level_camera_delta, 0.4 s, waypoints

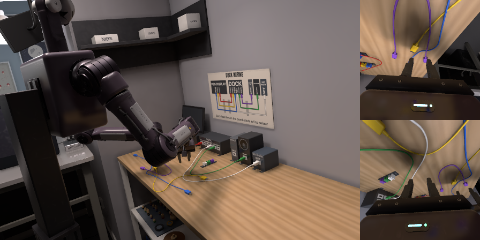R -51 477 1194, -6 87 49, -99 0 -12, 36. L -235 482 1284, -31 86 40, -79 0 -61, 34. Base. Camera 554, -3 22 98, 99 15 0

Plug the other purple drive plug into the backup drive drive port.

R500500498500500500500 L501499498500500500500 B497544546
